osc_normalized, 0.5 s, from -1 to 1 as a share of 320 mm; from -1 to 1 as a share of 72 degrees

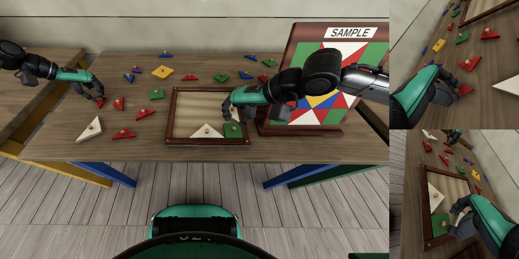R 428 -129 74, 0 -3 -100, 62 78 -2, 30, tips 15 25 124, 24 69 125, 6 69 125, -10 40 63, -21 39 56. L 578 402 30, 1 -1 -100, -60 80 -1, 8, tips 15 -32 125, 24 -55 126, 7 -55 126, -10 -40 66, -21 -39 59. Base. Head 0 44. Camera 171 0 403, 55 0 -83, 0 -100 0

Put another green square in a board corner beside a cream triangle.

[0.329, 0.064, 0.003, 0.007, -0.007, -0.436, 0.41, 0.000, 0.000, 0.000, 0.000, 0.000, 0.000, 0.000, 0.000, 0.000, 0.000, 0.002, 0.006, -0.001, 0.001, 0.008, -0.014, -0.039, 0.094, 0.000, 0.000, 0.000, 1.00, 0.001, -0.014, -0.006, -0.001, -0.005, -0.003, -0.001, 0.006, -0.003, 0.000, 0.001, -0.014, 0.002, 0.000, -0.011, 0.000, 0.000, 0.000, 0.000, 0.000]
